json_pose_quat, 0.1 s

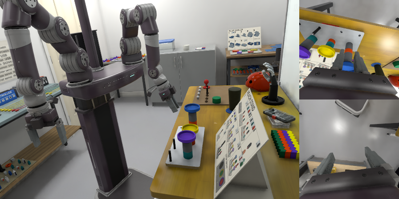R 174 -445 982, 0 -1 -100, 78 62 0, 94. L 372 125 903, 37 12 -92, -34 94 -1, 32. Base. Camera 917 -703 1364, -61 70 -37, 78 61 -13
{"right": {"position": [0.174, -0.445, 0.982], "rotation": [0.001, 0.435, 0.900, -0.002], "gripper": 0.094}, "left": {"position": [0.372, 0.125, 0.903], "rotation": [0.198, -0.171, 0.965, 0.029], "gripper": 0.032}, "base": [0.000, 0.000, 0.000]}

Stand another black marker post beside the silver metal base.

{"right": {"rotation": [0.002, 0.435, 0.901, -0.004]}, "left": {"position": [0.361, 0.178, 0.902], "rotation": [0.198, -0.172, 0.964, 0.033]}}
